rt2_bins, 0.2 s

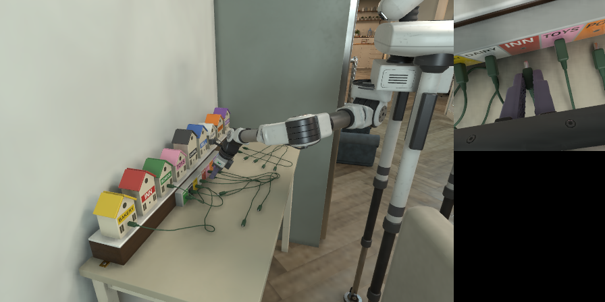R 831 98 39, 50 1 -87, 1 -100 0, 12. Base. Camera 381 1132 642, 32 -86 -40, -94 -33 -3

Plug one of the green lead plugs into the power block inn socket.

0 133 128 128 128 128 128 255 128 128 128
